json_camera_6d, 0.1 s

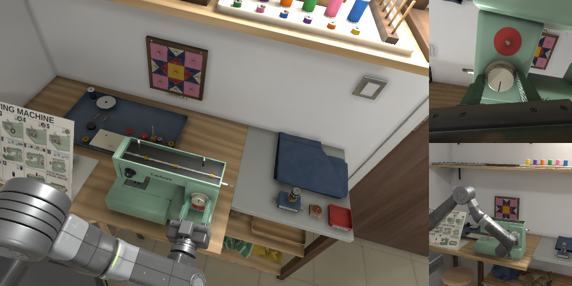R -47 178 778, 23 -74 63, -96 -8 26, 54. Base. Camera 892, 12 -63 -77
{"arm": {"position": [-0.047, 0.178, 0.778], "rotation": [0.144, 0.668, 0.730, -0.962, -0.078, 0.260], "gripper": 0.054}, "base": [0.000, 0.000, 0.000]}

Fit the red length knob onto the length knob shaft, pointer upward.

{"arm": {"position": [-0.052, 0.190, 0.764], "rotation": [0.144, 0.667, 0.731, -0.962, -0.078, 0.260], "gripper": 0.054}, "base": [0.000, 0.000, 0.000]}
